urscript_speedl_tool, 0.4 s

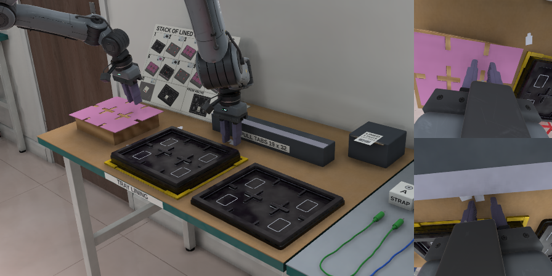R 29 711 1494, 0 100 0, 78 0 -62, 32. L -285 629 1682, 15 98 15, 71 0 -71, 24. Base. Camera 732, -3 42 90, 100 7 0

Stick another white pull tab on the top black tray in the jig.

speedl(in_tool([0.001, -0.005, 0.021, 0.00, 0.00, 0.00]), a=5) # right
rq_move(169) # right
speedl(in_tool([0.000, 0.000, 0.000, 0.00, 0.00, 0.00]), a=5) # left
rq_move(191) # left
set_base([0.000, 0.000, 0.000])
